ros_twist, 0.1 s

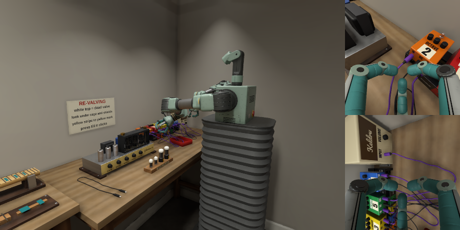R 523 -373 172, 46 -33 -82, -66 49 -57, 20, tips 0 -18 133, 16 9 132, -15 9 133. L 605 47 121, 62 57 -54, 79 -40 47, 20, tips 0 18 133, 15 -9 133, -16 -9 133. Base. Camera -263 1154 482, 54 -83 -17, -84 -55 1

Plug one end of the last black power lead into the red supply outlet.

right_twist: {linear: {x: 0.000, y: -0.001, z: 0.117}, angular: {x: 0.00, y: 0.00, z: 0.00}}
right_gripper: {position: 0.020}
right_thumb: {thumb_x: 0.000, thumb_y: 0.000, thumb_z: 0.000}
right_index: {index_x: 0.000, index_y: 0.000, index_z: 0.000}
right_middle: {middle_x: 0.000, middle_y: 0.000, middle_z: 0.000}
left_twist: {linear: {x: -0.014, y: 0.013, z: 0.020}, angular: {x: -0.14, y: 0.12, z: 0.62}}
left_gripper: {position: 0.020}
left_thumb: {thumb_x: 0.000, thumb_y: 0.000, thumb_z: 0.000}
left_index: {index_x: 0.000, index_y: 0.000, index_z: 0.000}
left_middle: {middle_x: 0.000, middle_y: 0.000, middle_z: 0.000}
cmd_vel: {linear: {x: 0.000, y: 0.000}, angular: {z: 0.00}}
